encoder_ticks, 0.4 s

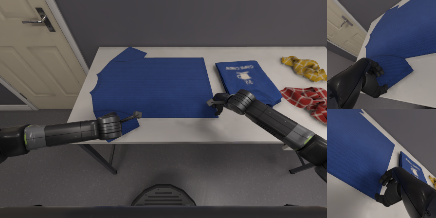R joints 34 48 -52 98 28 -59 47, 498 -262 853, 0 0 -100, 100 0 0, 32, tips 15 24 124, 21 71 125, 4 70 125, -12 71 122, -28 73 109. L joints 52 47 -89 118 18 -88 107, 392 206 854, 0 0 -100, -88 -47 0, 32, tips 15 -23 124, 21 -70 125, 4 -70 126, -12 -71 121, -28 -73 109. Torso joints 386. Base. Head 0 54. Camera 64 0 1468, 58 0 -81, 0 -100 0
2430,2590,1455,3164,2371,1380,2588,32,15,24,124,21,71,125,4,70,125,-12,71,122,-28,73,109,2634,2584,1034,3389,2249,1044,3261,32,15,-23,124,21,-70,125,4,-70,126,-12,-71,121,-28,-73,109,386,0,0,2048,2047,2667

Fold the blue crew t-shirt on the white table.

2423,2574,1451,3142,2355,1394,2590,32,15,23,124,21,71,125,4,70,125,-12,71,122,-28,73,109,2622,2578,1031,3364,2236,1065,3262,32,15,-24,124,21,-70,125,4,-71,126,-12,-72,122,-28,-72,109,386,0,0,2048,2047,2667
